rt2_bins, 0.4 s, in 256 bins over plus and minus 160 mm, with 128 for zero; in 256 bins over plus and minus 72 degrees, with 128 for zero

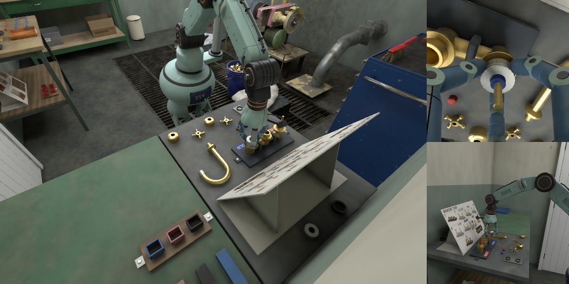R 580 -119 78, 3 1 -100, -19 -98 -2, 32, tips 0 -23 146, 21 12 145, -22 11 145. Base. Camera 920 -522 600, -57 39 -72, 57 82 0

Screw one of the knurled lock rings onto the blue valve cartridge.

0 128 128 128 128 128 59 225 128 119 132 138 133 134 119 134 134 128 128 128
